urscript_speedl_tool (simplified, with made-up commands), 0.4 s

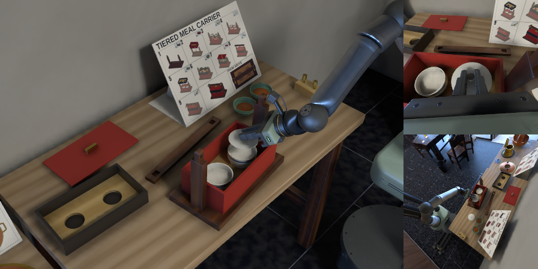R 137 923 1023, -73 59 36, 44 0 90, 15. Base. Camera 1849, 1 67 74, 100 -1 0

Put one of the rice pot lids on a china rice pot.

speedl(in_tool([-0.075, -0.001, 0.056, 0.00, 0.00, 0.00]), a=5)
rq_move(254)
set_base([0.000, 0.000, 0.000])
